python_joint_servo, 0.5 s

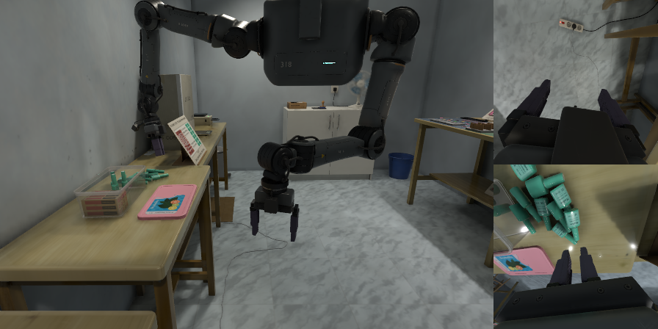R joints -22 113 -86 99 27 26 -8, 39 -631 106, 11 24 -96, -95 -27 -18, 20. L joints 8 -6 -38 87 -1 -96 39, 390 -38 14, 0 0 -100, 0 -100 0, 94. Torso joints 440. Base. Camera 1043 107 408, -91 -30 -29, -31 95 -1
right.servo_j([-0.382, 1.973, -1.492, 1.735, 0.467, 0.448, -0.147])
right.gripper.move(0.020)
left.servo_j([0.133, -0.108, -0.671, 1.510, -0.010, -1.681, 0.688])
left.gripper.move(0.094)
torso.move(0.440)
base.move(0.000, 0.000, 0.000)

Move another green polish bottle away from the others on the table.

right.servo_j([-0.445, 1.922, -1.269, 1.732, 0.159, 0.360, -0.139])
